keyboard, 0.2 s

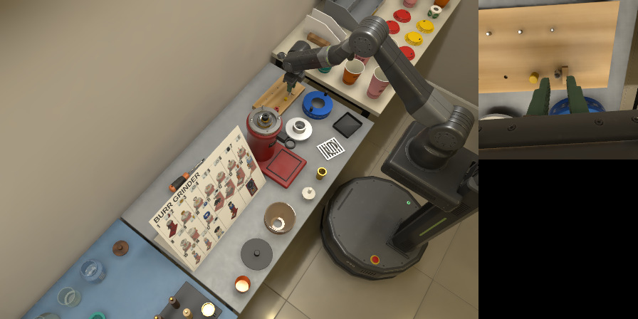R 284 1374 1122, 0 100 0, 60 0 80, 22. Base. Camera 1450, 3 88 47, 100 -3 0

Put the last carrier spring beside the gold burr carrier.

> a1 s1
